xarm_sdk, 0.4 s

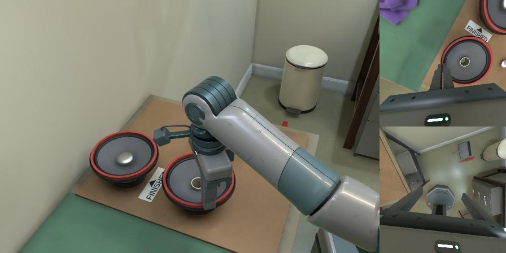R 521 31 351, 0 0 -100, 0 -100 0, 128. L 302 726 101, 0 0 -100, 89 -46 0, 4. Base. Camera -43 1068 729, 57 -49 -65, -67 -74 -2
right.set_servo_cartesian([521.2, 30.9, 351.0, 179.9, 0.1, 0.0])
right.set_gripper_position(850)
left.set_servo_cartesian([301.8, 725.8, 101.0, -179.9, 0.2, 62.8])
left.set_gripper_position(29)
base.move(0.0, 0.0, 0.0)

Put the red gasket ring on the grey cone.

right.set_servo_cartesian([521.2, 30.8, 351.0, 179.9, 0.1, 0.0])
left.set_servo_cartesian([301.5, 725.7, 98.7, -179.9, 0.1, 62.8])
left.set_gripper_position(1)
base.move(-0.1, 0.1, 0.0)
